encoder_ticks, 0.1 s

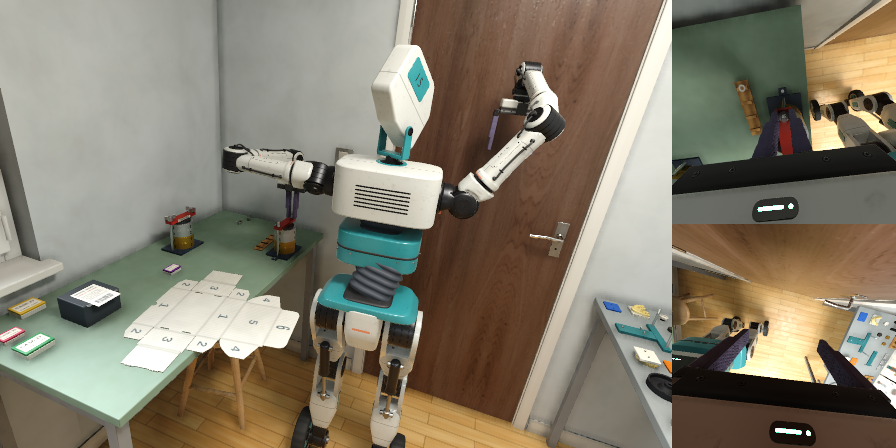R joints 1 145 20 75 -36 115 -172, 330 -386 1357, 0 0 -100, 0 -100 0, 128. L joints 47 96 -51 123 92 -85 22, 317 429 955, -1 0 -100, -10 -100 0, 19. Torso joints 392. Base. Camera -1157 -126 1566, 90 21 -38, 26 -96 9
2056,3701,2280,2899,1643,3353,93,128,2587,3144,1472,3444,3097,1076,2302,19,392,0,0,2048

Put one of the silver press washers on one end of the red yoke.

2057,3701,2280,2899,1643,3353,93,128,2587,3144,1473,3444,3097,1076,2302,34,392,0,0,2048
